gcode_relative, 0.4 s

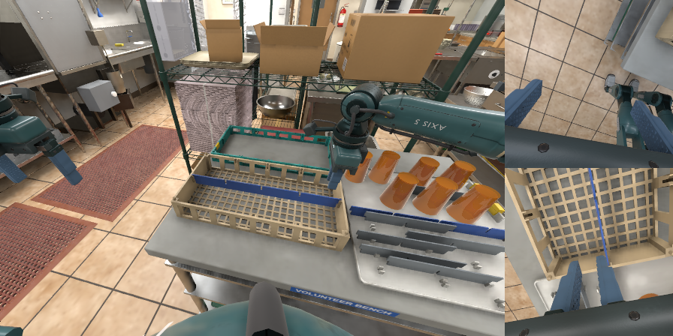R 489 -186 166, 0 0 -100, 98 -18 0, 20. L 374 433 257, 0 0 -100, 0 -100 0, 110. Base. Head 3 40. Camera 114 5 518, 76 4 -65, 5 -100 0

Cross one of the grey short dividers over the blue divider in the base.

T1 G91 G1 X-65.5 Y-67.9 Z-3.6 A0.0 B-0.6 C0.8 S20.0
